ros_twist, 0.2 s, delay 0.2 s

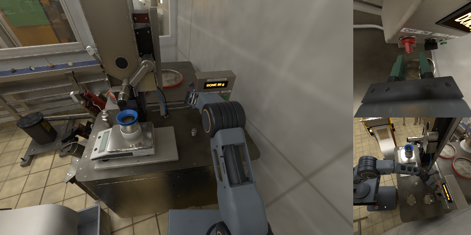R 737 8 152, 66 -44 -61, 11 -75 66, 31. Base. Camera 22 168 701, 72 0 -69, 0 -100 0

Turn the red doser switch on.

twist: {linear: {x: 0.031, y: -0.024, z: -0.026}, angular: {x: 0.02, y: 0.01, z: 0.00}}
gripper: {position: 0.008}
cmd_vel: {linear: {x: 0.000, y: 0.000}, angular: {z: 0.00}}
